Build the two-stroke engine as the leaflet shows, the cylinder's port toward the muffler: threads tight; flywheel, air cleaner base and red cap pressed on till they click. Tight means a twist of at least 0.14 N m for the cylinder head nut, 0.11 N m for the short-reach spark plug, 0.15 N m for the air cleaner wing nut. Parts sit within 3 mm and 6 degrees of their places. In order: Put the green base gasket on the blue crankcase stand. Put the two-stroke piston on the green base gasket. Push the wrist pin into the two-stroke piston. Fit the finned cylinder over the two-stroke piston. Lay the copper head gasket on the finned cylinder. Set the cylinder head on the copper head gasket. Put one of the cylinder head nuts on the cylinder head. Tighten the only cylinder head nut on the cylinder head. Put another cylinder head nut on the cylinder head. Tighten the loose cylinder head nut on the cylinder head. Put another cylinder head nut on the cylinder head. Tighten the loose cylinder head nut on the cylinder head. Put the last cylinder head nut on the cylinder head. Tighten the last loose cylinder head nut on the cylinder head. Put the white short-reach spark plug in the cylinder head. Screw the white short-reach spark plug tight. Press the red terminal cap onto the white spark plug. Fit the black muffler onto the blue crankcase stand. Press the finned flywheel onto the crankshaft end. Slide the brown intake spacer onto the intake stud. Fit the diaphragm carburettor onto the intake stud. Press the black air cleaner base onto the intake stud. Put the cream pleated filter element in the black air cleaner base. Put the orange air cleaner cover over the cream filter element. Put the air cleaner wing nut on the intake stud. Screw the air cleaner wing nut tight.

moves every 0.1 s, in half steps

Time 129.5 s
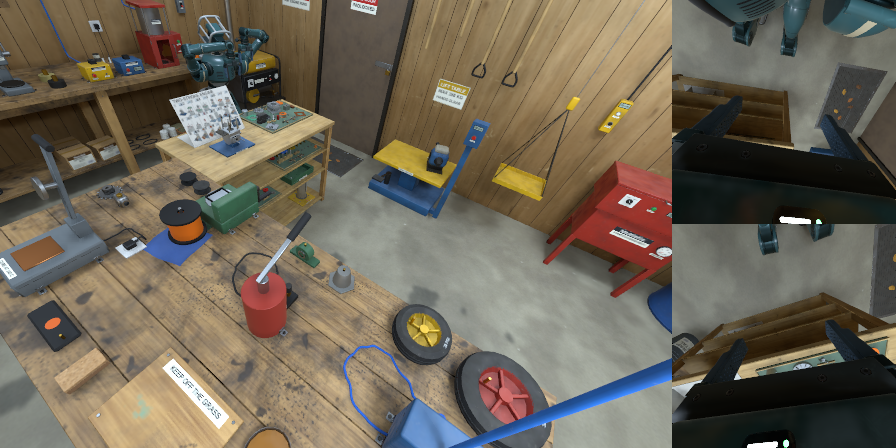C544 R321709862500600500564500577110e251667838 L333699934500600499563500577110e359662999

hold
R500498500 L500498500
R500490500e500490500 L500490500e500490500
R500480500e500478500 L500480500e500478500
R500470500e500468500 L500470500e500468500
R500462500e500462500 L500462500e500462500
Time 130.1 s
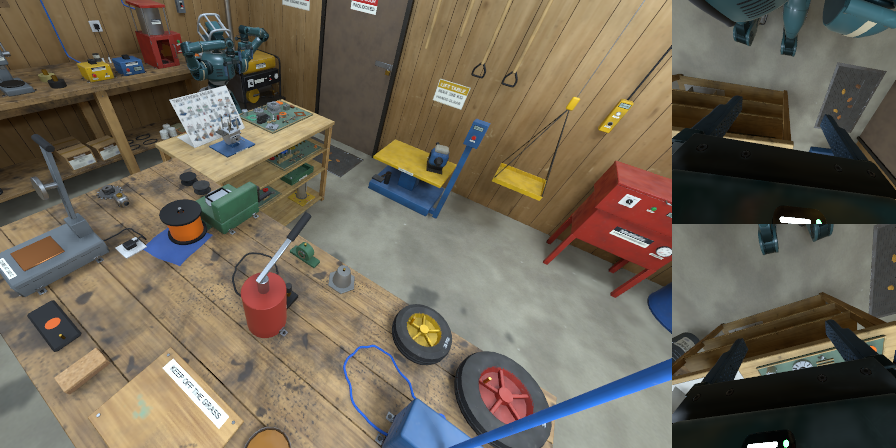C544 R321705862500600500564500577110e251663838 L333695934500600500563500577110e359658999

R500452500e500458500 L500452500e500458500
R500448500e501456503 L500448500e499456497
R500450500e501456503 L500450500e498456499
R500456500e500458500 L500456500e500458500
R500460500e500458500 L500460500e500458500
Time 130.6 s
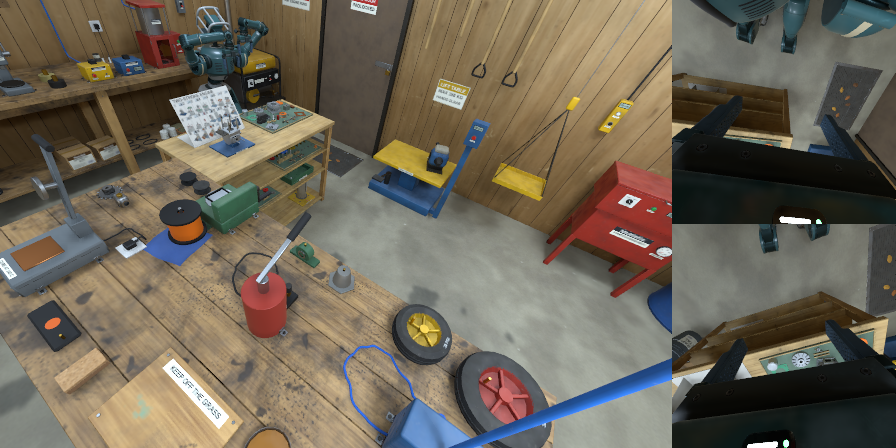C544 R321692862500600500564500577110e251652839 L333682934500600499563500577110e358646999

R500460500e500458500 L500460500e500458500
R500460500e500458500 L500460500e500458500
R500458500e500458500 L500458500e500458500
R500458500e500458500 L500456500e500458500
R500460500e500458500 L500458500e500458500
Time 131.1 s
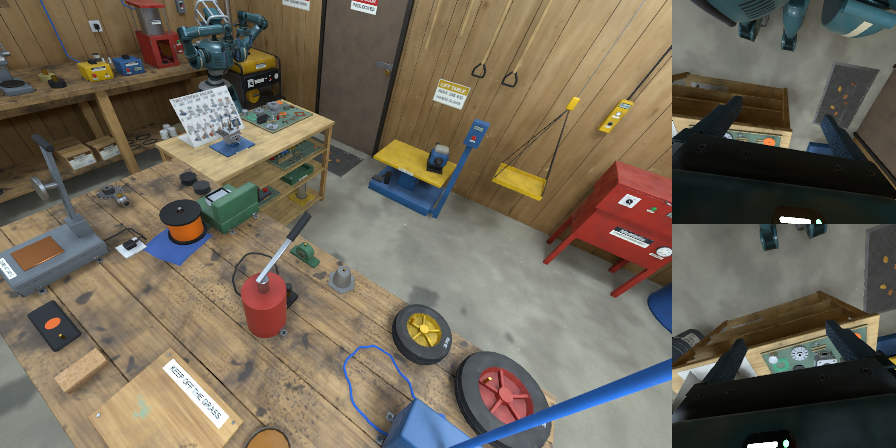C544 R321681862500600500564500577110e251640839 L333670934500600500563500578110e358635999

R500458500e500458500 L500460500e500458500
R500456500e500458500 L500458500e500458500
R500460500e500460500 L500460500e500458500
R500462500e500460500 L500460500e500460500
R500460500e500460500 L500460500e500460500
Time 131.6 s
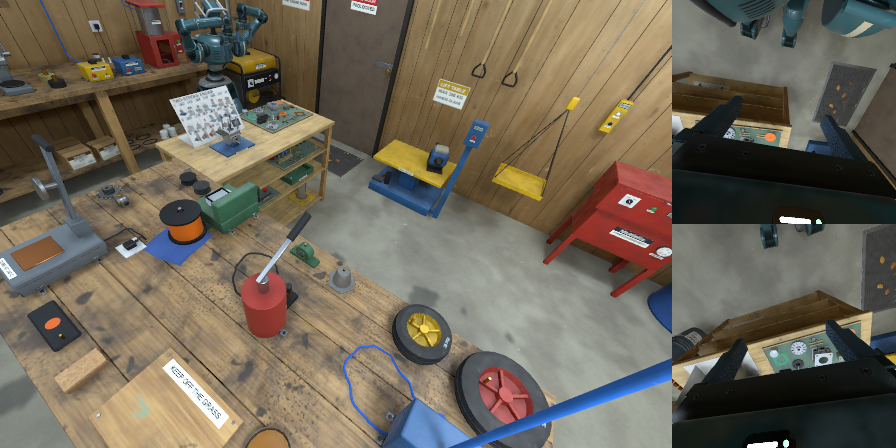C544 R321670862500600500564500577110e251629839 L333659934500600500563500577110e358623999

R500460500e500460500 L500460500e500460500
R500460500e500460500 L500460500e500460500
R500460500e500460500 L500460500e500460500
R500460500e500460500 L500460500e500460500
R500462500e501460498 L500462500e500460500
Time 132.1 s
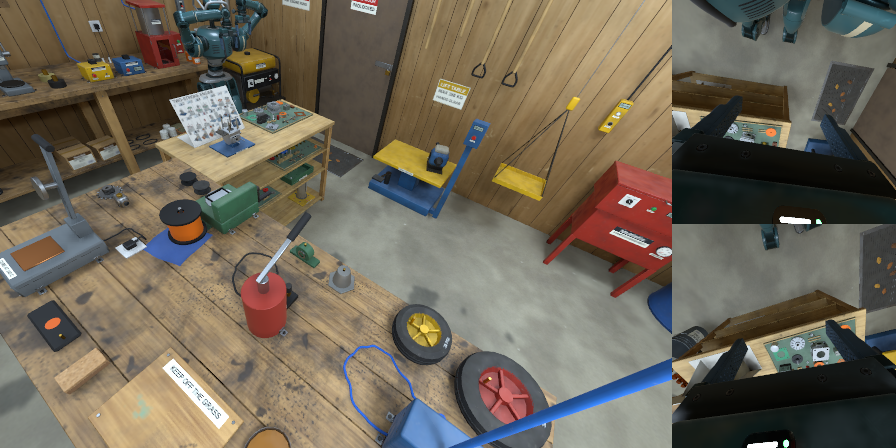C544 R321659862500600500564500577110e251618839 L333648934500600500563500578110e358613999

R500464500e499460497 L500464500e502460501
R500470500e499460497 L500470500e502460501
R500478500e499470497 L500478500e502470501
R500488500e501486498 L500488500e502484501
hold
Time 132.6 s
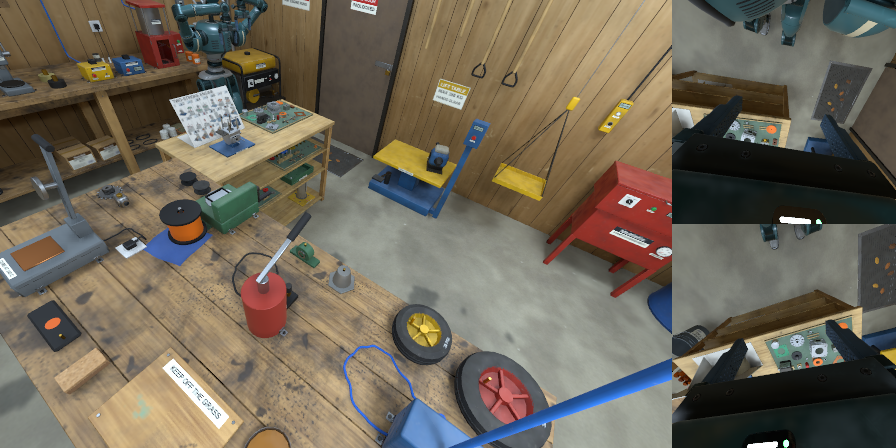C544 R321652862500600500564500577110e251610838 L333641934500600500563500577110e359604999

hold
hold
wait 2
B501498499
B503496497
B505494495
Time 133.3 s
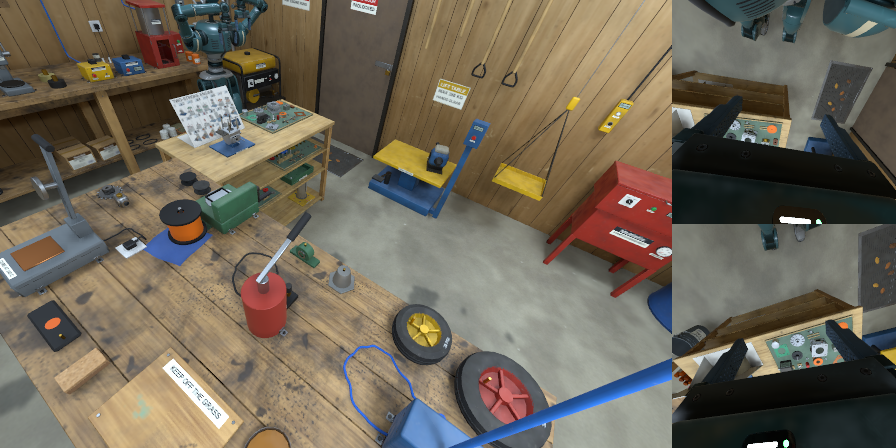C544 R321652861500600500564500577110e250610837 L333641933500600499564500577110e359604999

B506492493
B508490492
B509488491
B511486489
B512484488
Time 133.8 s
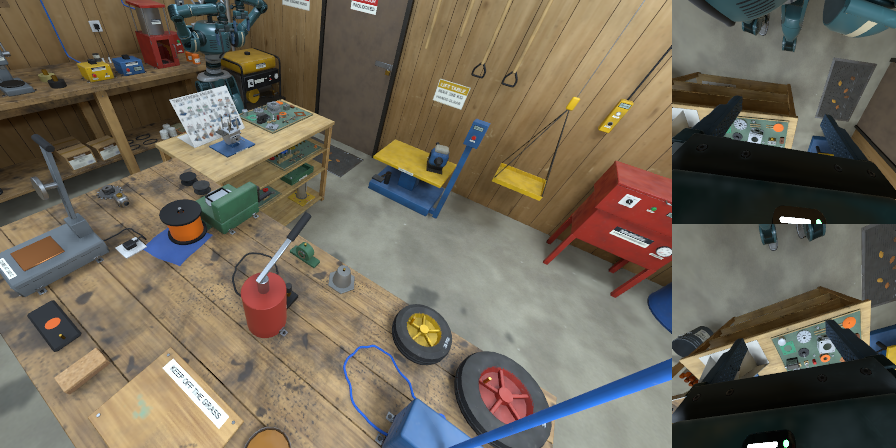C544 R318652852500600500566500575110e246610830 L332641923500600499566500575110e360604990

B513482486
B514481485
B516479483
B517477482
B519475480
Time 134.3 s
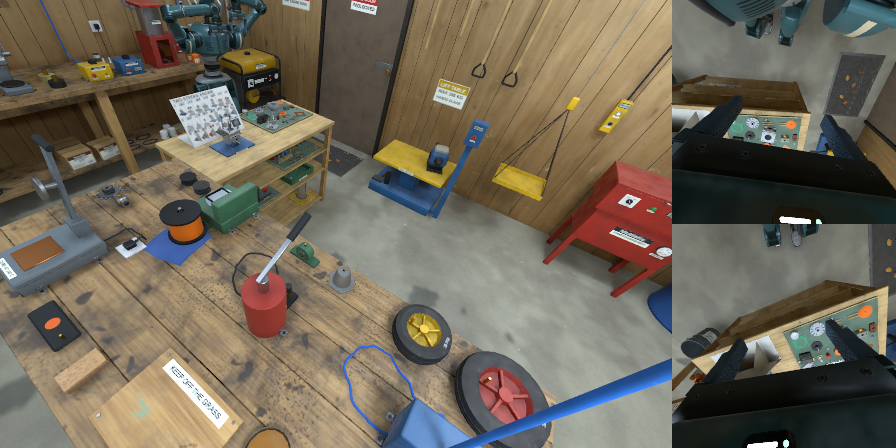C544 R311652835500600500571500571110e239610818 L330641906500600499570500571110e362604971

R499500497 B520473479
B521472478
B522471477
B523469476
B524467475
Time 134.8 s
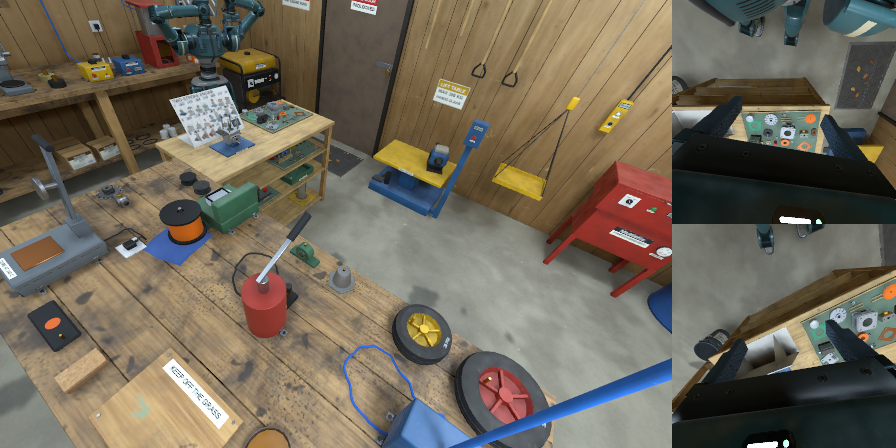C544 R300652812500600500576500565110e226610801 L325641881500600499576500565110e362604943

B524466474
B525465473
B526464472
B527463471
B528462470
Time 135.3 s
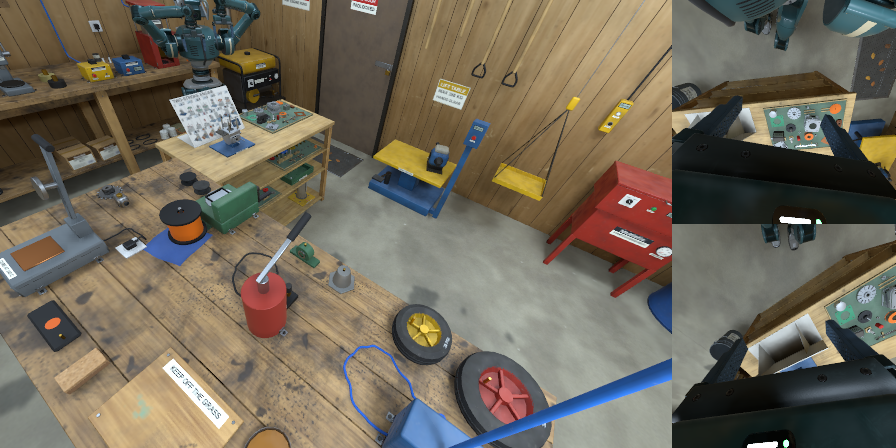C544 R284652785500600500583500556110e209610782 L315641851500600499582500557110e359604909

B529461470
B529461469
B529460469
B529459468
B530458468
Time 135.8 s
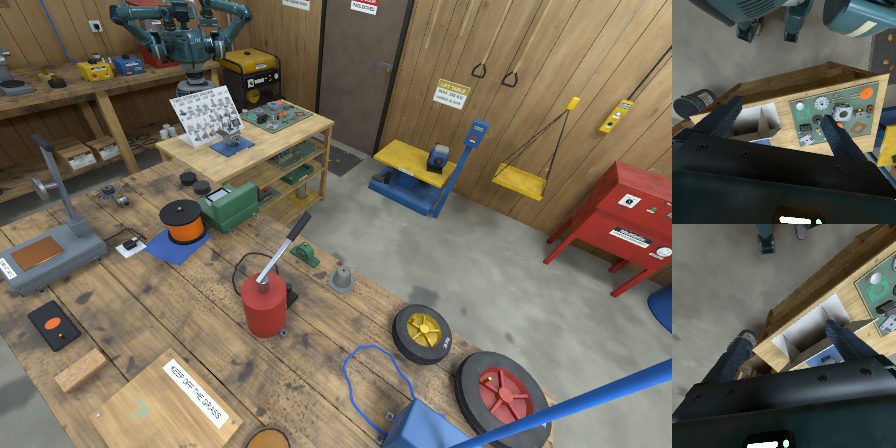C544 R262652758500600500589500546110e188610763 L301641819500600499588500547110e351604872

B531458468
B531458468
B530458467
B530458467
B531458467
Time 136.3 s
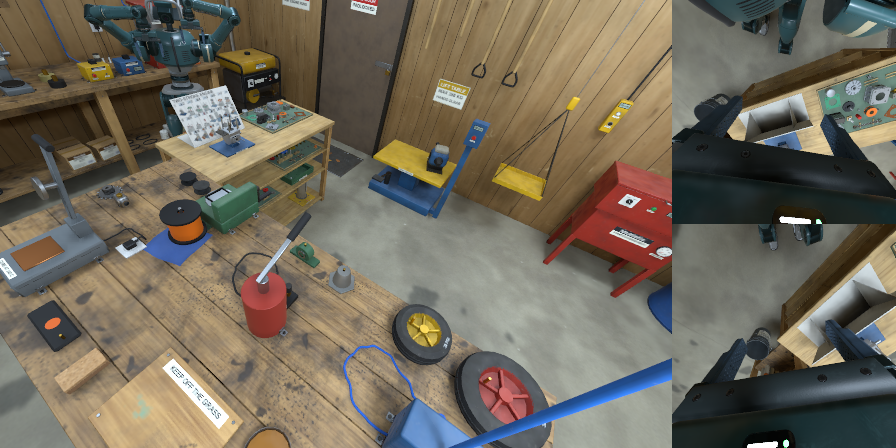C544 R236652731500600500594500535110e163610745 L283641787500600499593500536110e339604833

B531458468
B530458468
B530459468
B529460468
B529460469
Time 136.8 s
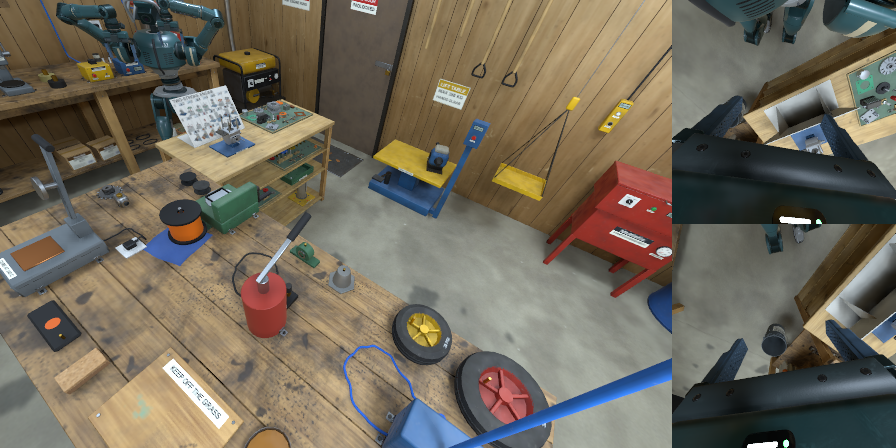C544 R208652708500600500597500523110e137610731 L260641758500600500597500524110e322604797

B529460469
B528461470
B527462471
B527463471
B527464472
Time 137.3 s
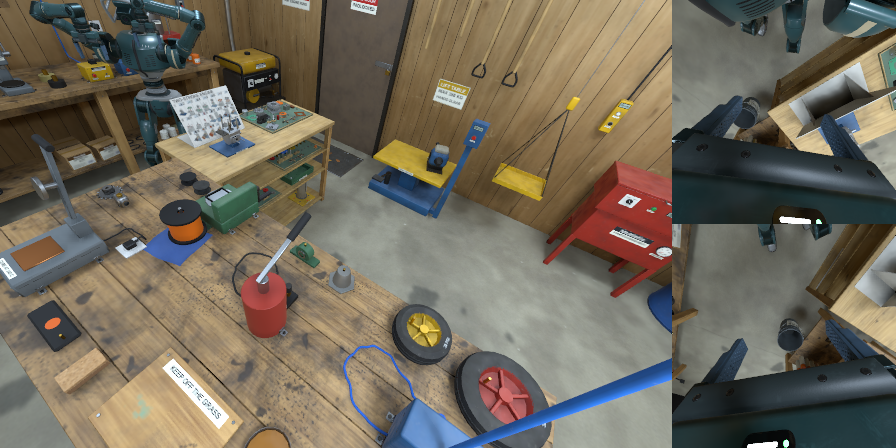C544 R179652690500600500599500512110e111610721 L237641734500600499599500513110e302604766

B526466473
B524467474
B523468475
B523469476
B522471477
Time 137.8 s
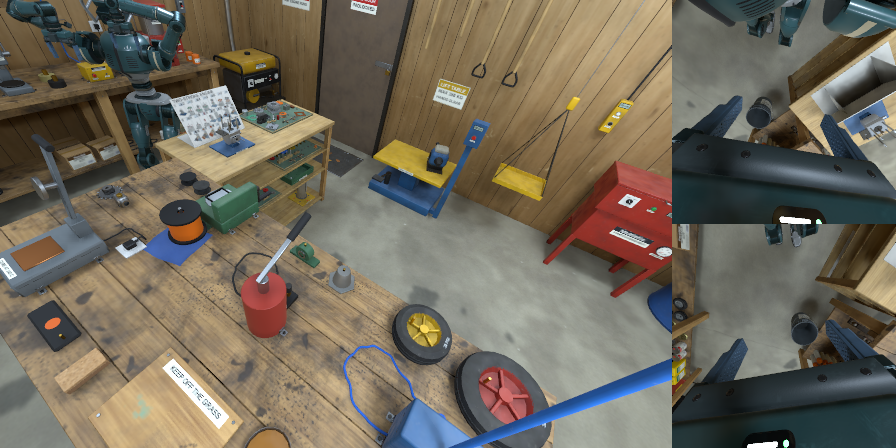C544 R152652677500600500600500503110e088610715 L215641716500600499600500503110e283604741

B520472478
B519474480
B518476481
B517477482
B516479483
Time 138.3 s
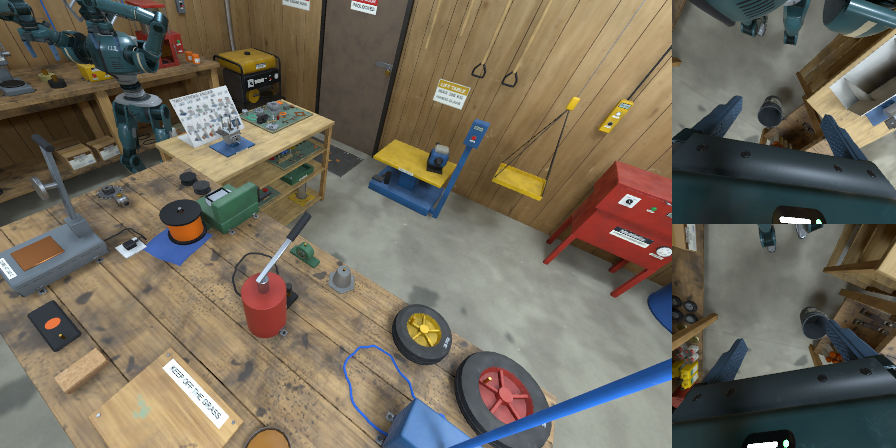C544 R131652669500600500600500495110e070610711 L196641702500600500600500496110e266604723

B515481485
B513483487
B511485488
B510487489
B509489491
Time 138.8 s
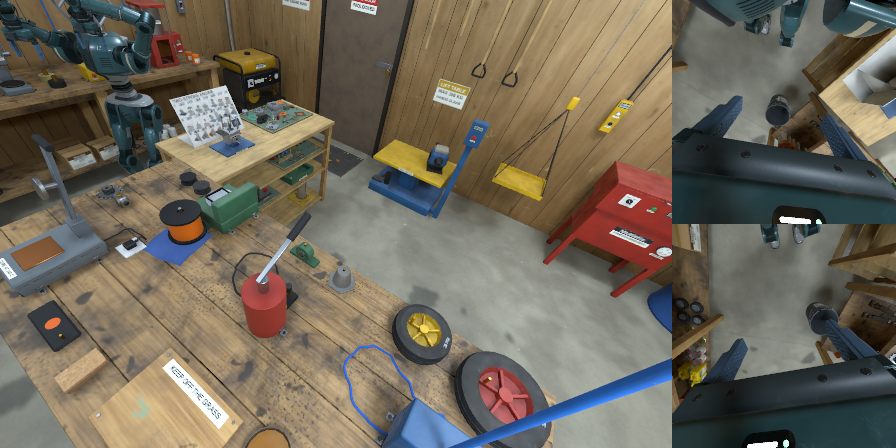C544 R117652665500600500600500490110e058610710 L183641695500600500600500491110e254604711

B507490493
B505492494
B504495496
B503497498
hold
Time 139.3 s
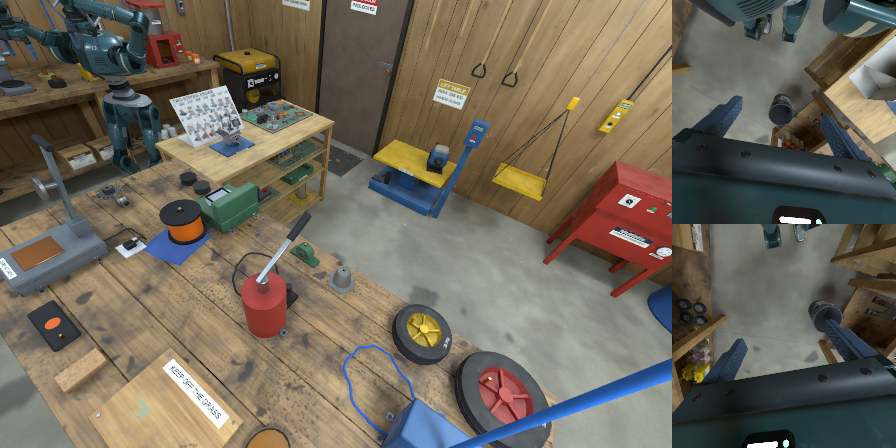C544 R111652663500600500599500488110e053610709 L178641692500600500599500489110e249604707

B503499499
B507498499
B512496498
B517494498
B522492497
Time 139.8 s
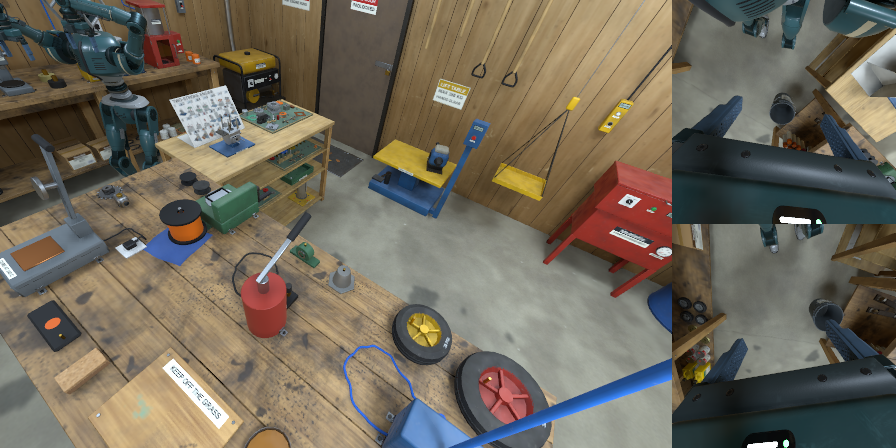C544 R109652659500600500599500488110e051610705 L176641687500600499599500488110e247604702

B527490497
B532489496
B537488496
B541486495
B544485495
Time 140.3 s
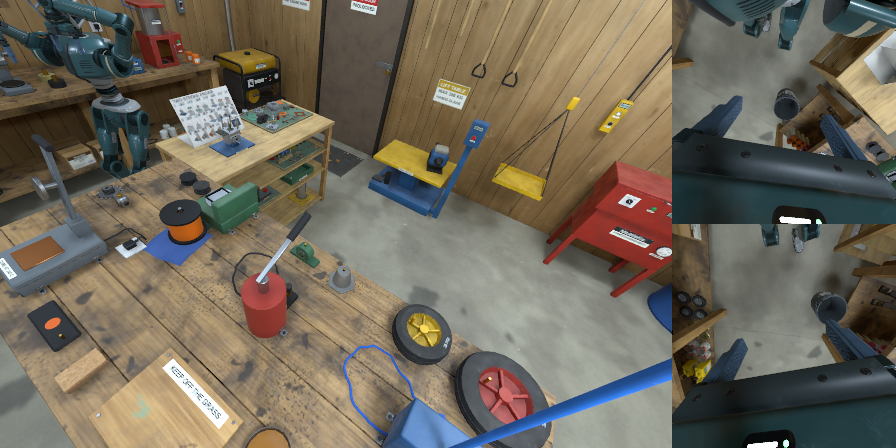C544 R099652642500600500599500486110e042610690 L167641670500600499599500487110e238604684

B548484494
B552482494
B556481493
B558480493
B561479493
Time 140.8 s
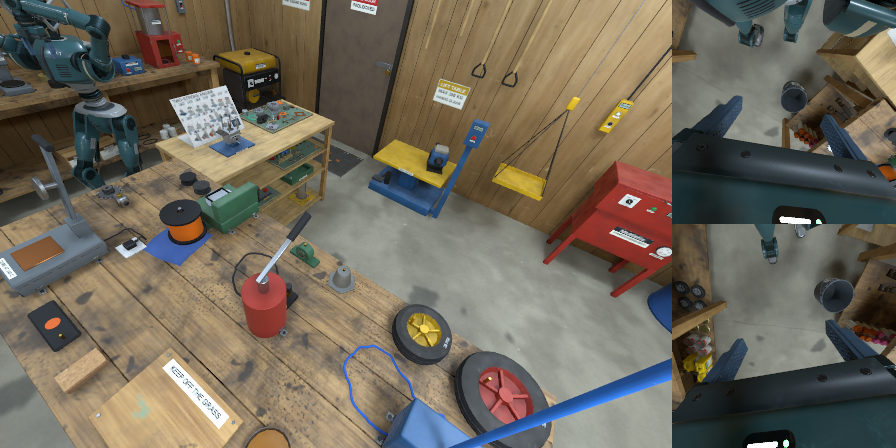C544 R083652616500600500599500484110e027610665 L151641642500600499599500485110e223604655

B564478493
B566477492
B567477492
B569476492
B570476492
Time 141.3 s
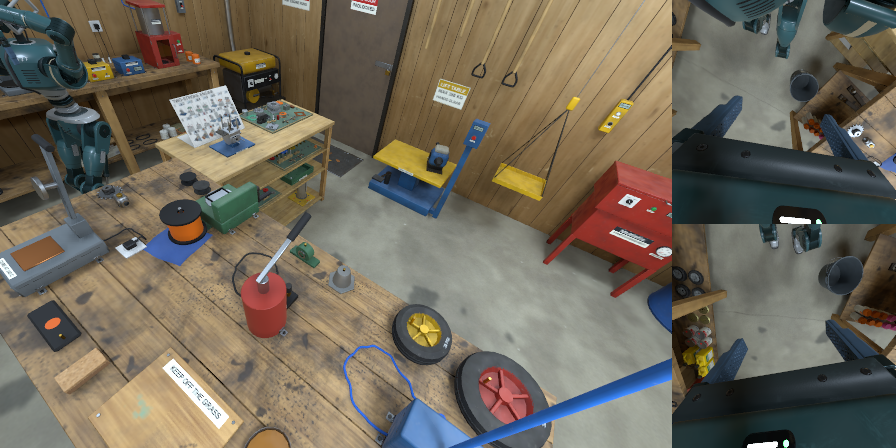C544 R062652585500600500598500481110e007610635 L131641609500600499598500482110e203604619

B571476491
B571476491
B571475491
B571475492
B570476492
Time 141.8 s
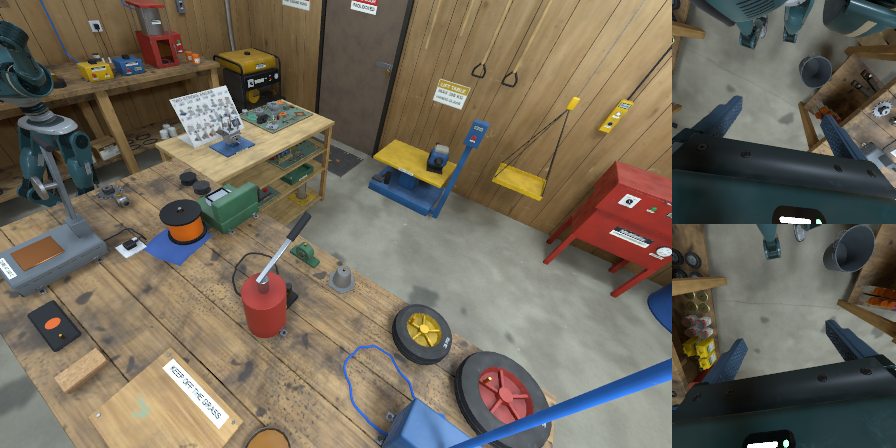C544 R039652551500600500598500478110e000610603 L108641573500600500598500479110e180604581

B569477492
B568477492
B566477492
B564478492
B561479492
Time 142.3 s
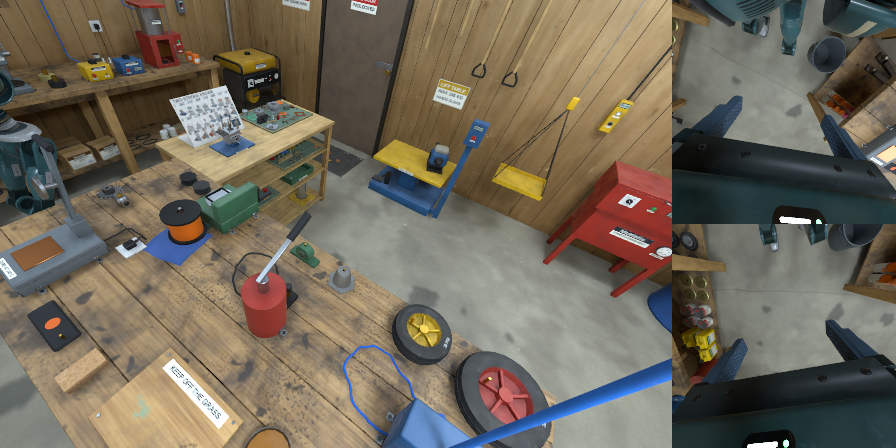C544 R015652520500600500597500475110e000610574 L086641540500600500597500476110e158604545

B558480493
B555481494
B552482494
B549483494
B545485495
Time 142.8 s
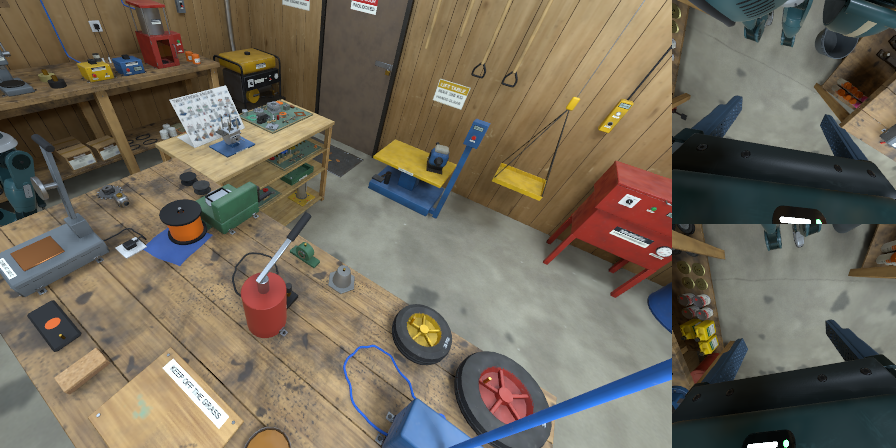C544 R000652496500600500596500473110e000610551 L067641513500600500596500473110e139604517

B541487495
B536488495
B531489496
B527491497
B522492498
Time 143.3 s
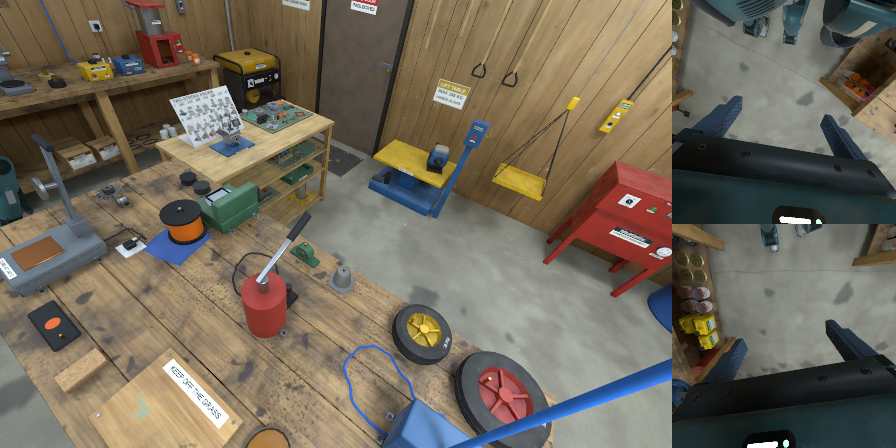C544 R000652480500600500596500471110e000610536 L054641497500600500596500472110e127604500

B517494498
B512496498
B507498499
B503499500
B504500502
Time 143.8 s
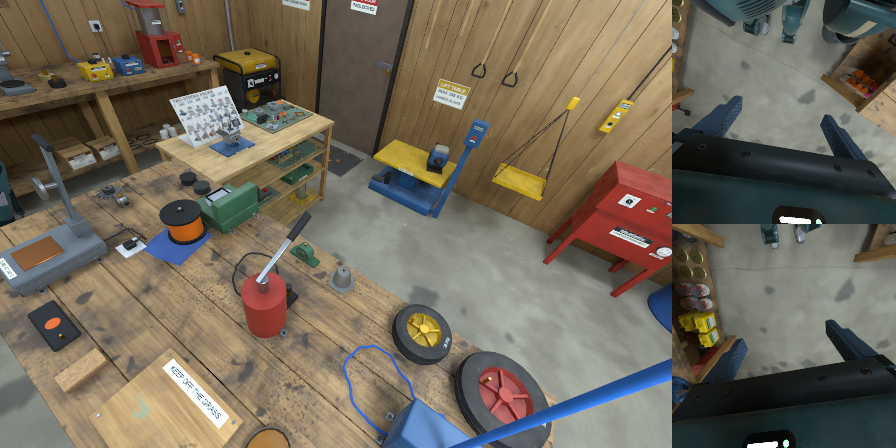C544 R000652475500600500596500471110e000610532 L051641492500600500596500471110e123604494

B508500505
B514499509
B519499512
B524499514
B529499517
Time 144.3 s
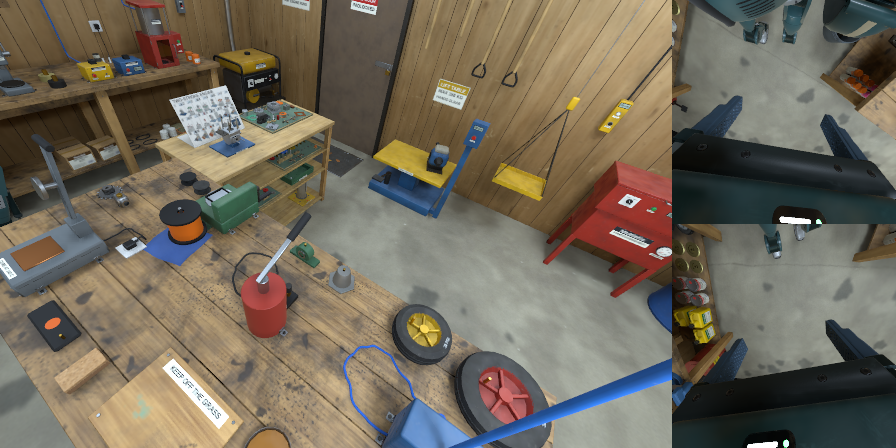C544 R000652466500600500597500474110e000610520 L050641485500600499597500475110e123604490

B534498521
B538498524
B543499526
B547499529
B551499531
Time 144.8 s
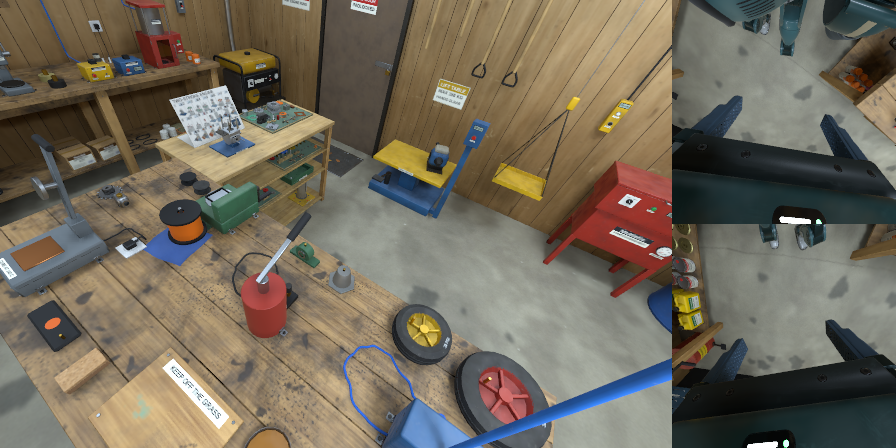C544 R000652441500600500599500483110e000610490 L051641466500600499599500484110e123604478

B554499534
B558499536
B561498538
B564498539
B567499541
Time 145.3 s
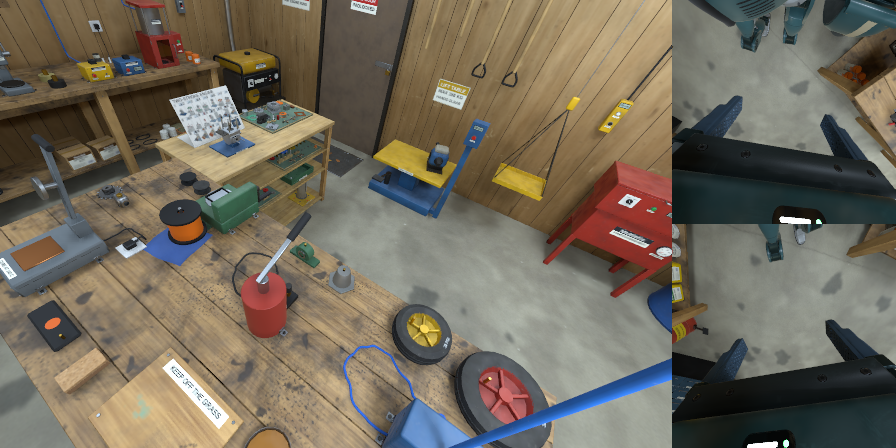C544 R000652405500600500600500497110e000610446 L055641439500600499600500497110e125604460

B569499542
B571499544
B572499545
B574499546
B575499546
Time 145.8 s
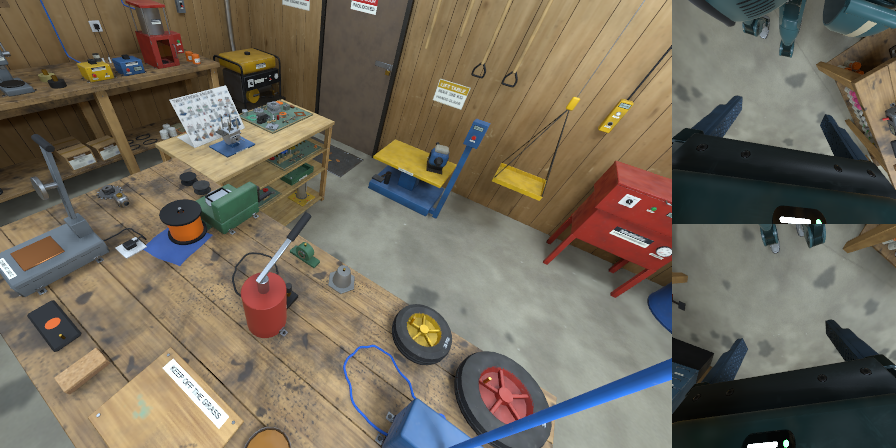C544 R007652362500600500599500513110e000610393 L065641407500600499599500514110e130604439

B576499546
B576499546
B575499547
B574500546
B573499545
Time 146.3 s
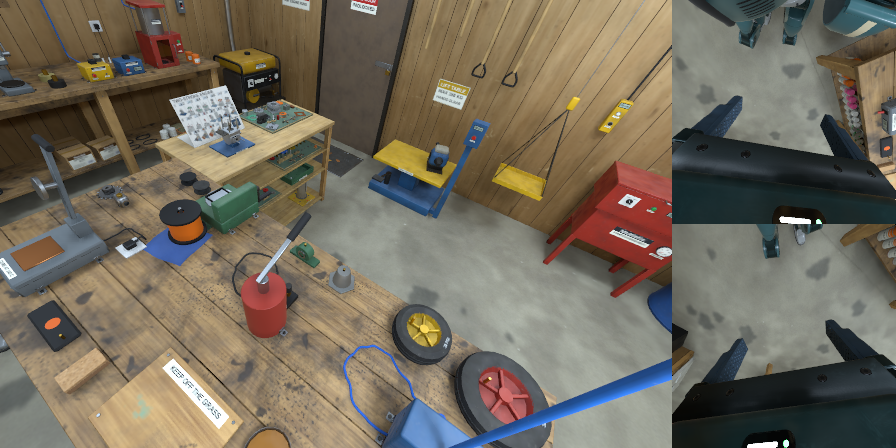C544 R032652321500600500595500530110e000610339 L082641375500600499595500531110e140604418

B573499545
B571499544
B569499543
B567499541
B564499539
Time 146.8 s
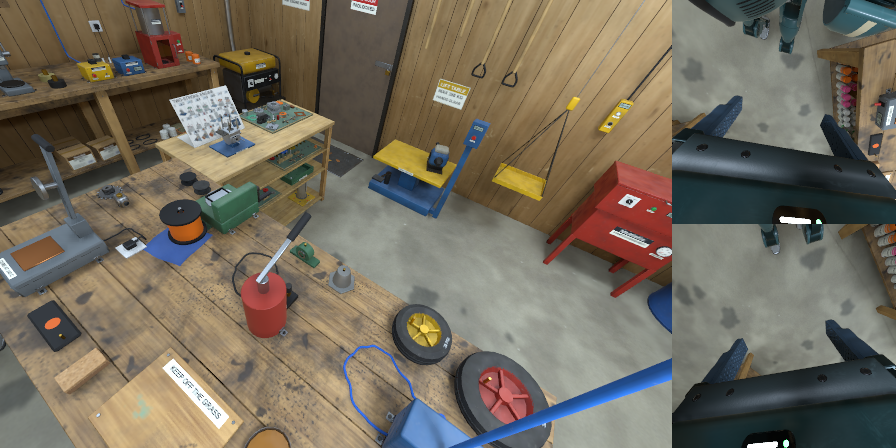C544 R062652287500600500589500545110e000610293 L102641348500600499589500546110e152604400

B561499537
B557499536
B554498534
B550498531
B547499529
